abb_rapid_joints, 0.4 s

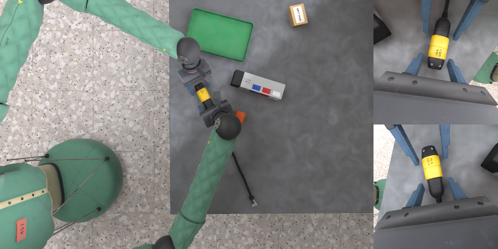R joints 70 4 -64 71 -96 84 -46, 843 258 887, -15 47 -87, 96 29 0, 60. L joints 91 61 -98 99 -70 58 -43, 822 328 884, 15 -49 -86, -96 -29 1, 60. Torso joints 589. Camera 736 161 2030, 1 3 -100, 98 -19 0
T_ROB_R: MoveAbsJ [70.0,4.0,-64.5,71.4,-96.0,83.8,-46.2], vmax, fine, tool0;
T_ROB_R: g_MoveTo 60.0;
T_ROB_L: MoveAbsJ [91.0,61.0,-98.4,98.5,-70.4,58.1,-42.6], vmax, fine, tool0;
T_ROB_L: g_MoveTo 60.0;
Set_torso [589.1];

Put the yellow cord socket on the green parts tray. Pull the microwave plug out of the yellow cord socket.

T_ROB_R: MoveAbsJ [69.6,3.9,-64.7,71.3,-96.2,83.2,-46.4], vmax, fine, tool0;
T_ROB_L: MoveAbsJ [90.5,60.7,-98.4,98.3,-70.6,57.6,-42.6], vmax, fine, tool0;
